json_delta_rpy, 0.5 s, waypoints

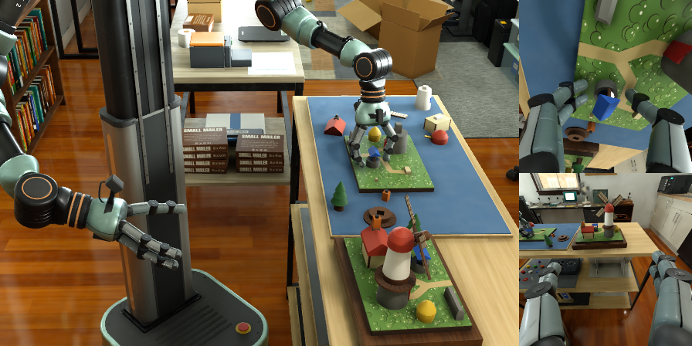R 461 -327 190, 65 70 -29, 74 -67 3, 126, tips 0 -75 146, 12 74 147, -12 74 147. L 409 325 45, 20 -11 -97, 44 90 -1, 53, tips 0 37 146, 12 -33 147, -12 -34 147. Base. Camera 1186 -832 862, -60 59 -53, 70 72 0

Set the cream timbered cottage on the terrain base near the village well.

{"right": {"position": {"x": -0.1, "y": -0.3, "z": -0.1}, "rotation": {"roll": 0.0, "pitch": -0.1, "yaw": 0.0}}, "left": {"position": {"x": -0.1, "y": -0.1, "z": -0.4}, "rotation": {"roll": 0.0, "pitch": -0.1, "yaw": 0.0}, "grip": 0.59, "thumb": {"thumb_x": 0.0, "thumb_y": 9.3, "thumb_z": -0.2}, "index": {"index_x": 0.0, "index_y": -12.1, "index_z": -0.4}, "middle": {"middle_x": 0.0, "middle_y": -11.3, "middle_z": -0.1}}, "base": {"forward": 0.1, "left": 0.0, "turn_left": 0.0}}
